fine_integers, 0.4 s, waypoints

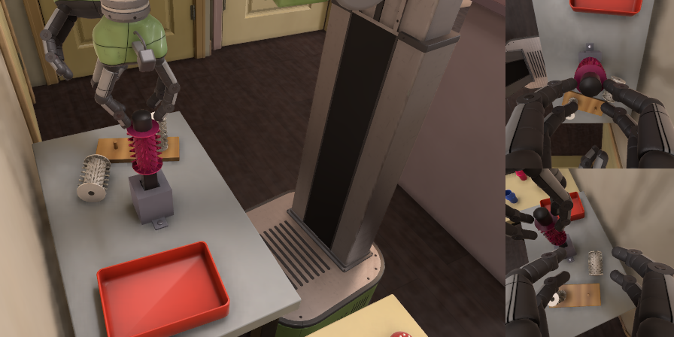R 528 -70 221, 31 59 -74, 88 -47 0, 59, tips 18 -38 147, 18 37 146, -18 37 146, -18 -37 146. L 495 48 204, 0 0 -100, 99 -16 0, 33, tips 18 25 147, 18 -25 147, -18 -24 146, -18 24 146. Base. Camera 682 576 591, -46 -58 -67, -82 56 7
52812,-6966,22144,-22538,-13591,-8635,5859,1842,-3761,14675,1842,3697,14644,-1842,3697,14644,-1842,-3699,14644,49535,4785,20435,-23889,-20379,-25,3319,1831,2467,14662,1842,-2452,14660,-1842,-2425,14642,-1842,2414,14643,0,0,0

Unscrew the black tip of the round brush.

52816,-6962,22144,-22544,-13593,-8635,5846,1842,-3697,14675,1842,3707,14637,-1842,3707,14637,-1842,-3709,14637,48209,5845,20435,-30691,-6621,-1,3289,1831,2449,14659,1842,-2424,14663,-1842,-2456,14650,-1842,2446,14651,-13,-12,0
